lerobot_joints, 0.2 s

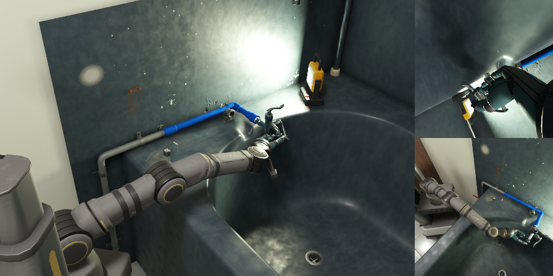R joints 47 74 6 36 -93 -33 -34, 660 -458 571, 74 -68 1, 62 67 -42, 23, tips 12 14 104, 12 64 105, 5 36 62. Torso joints 134. Camera -579 -432 1442, 80 13 -58, 17 -99 0
{"j1.pos": 47.0, "j2.pos": 73.6, "j3.pos": 6.4, "j4.pos": 36.0, "j5.pos": -93.0, "j6.pos": -33.5, "j7.pos": -34.3, "grip.pos": 29, "thumb_x.pos": 12.3, "thumb_y.pos": 14.2, "thumb_z.pos": 104.2, "index_x.pos": 12.5, "index_y.pos": 63.9, "index_z.pos": 105.3, "middle_x.pos": 5.4, "middle_y.pos": 36.3, "middle_z.pos": 61.9, "t1.pos": 134.2}

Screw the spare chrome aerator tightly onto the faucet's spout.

{"j1.pos": 48.7, "j2.pos": 68.7, "j3.pos": 9.4, "j4.pos": 45.3, "j5.pos": -89.1, "j6.pos": -32.6, "j7.pos": -41.9, "grip.pos": 29, "thumb_x.pos": 12.5, "thumb_y.pos": 14.2, "thumb_z.pos": 104.2, "index_x.pos": 12.5, "index_y.pos": 63.5, "index_z.pos": 105.3, "middle_x.pos": 5.4, "middle_y.pos": 36.4, "middle_z.pos": 61.3, "t1.pos": 134.2}
